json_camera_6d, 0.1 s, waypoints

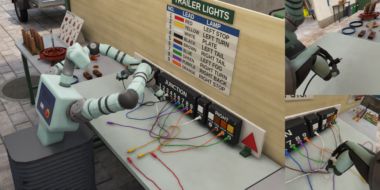R 97 22 1822, 11 56 82, 66 58 -48, 7, tips 14 26 90, 15 53 91, 6 37 62. L -137 -104 2214, 2 49 87, 99 -15 6, 3, tips 15 -28 89, 16 -48 91, 5 -38 52. Base. Camera 1918, 0 -87 -50
{"right": {"position": [0.097, 0.022, 1.822], "rotation": [0.742, -0.596, 0.306, 0.661, 0.577, -0.480], "gripper": 0.007, "thumb": [0.014, 0.026, 0.090], "index": [0.015, 0.053, 0.091], "middle": [0.006, 0.037, 0.062]}, "left": {"position": [-0.137, -0.104, 2.214], "rotation": [-0.165, -0.860, 0.483, 0.986, -0.154, 0.064], "gripper": 0.003, "thumb": [0.015, -0.028, 0.089], "index": [0.016, -0.048, 0.091], "middle": [0.005, -0.038, 0.052]}, "base": [0.000, 0.000, 0.000]}

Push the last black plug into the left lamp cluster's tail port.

{"right": {"position": [0.097, 0.022, 1.824], "rotation": [0.743, -0.594, 0.307, 0.660, 0.576, -0.483], "gripper": 0.007, "thumb": [0.015, 0.025, 0.089], "index": [0.015, 0.053, 0.091], "middle": [0.006, 0.037, 0.062]}, "left": {"position": [-0.107, -0.106, 2.218], "rotation": [0.074, -0.870, 0.487, 0.975, -0.040, -0.220], "gripper": 0.000, "thumb": [0.016, -0.034, 0.086], "index": [0.017, -0.040, 0.087], "middle": [0.005, -0.037, 0.053]}, "base": [0.000, 0.000, 0.000]}
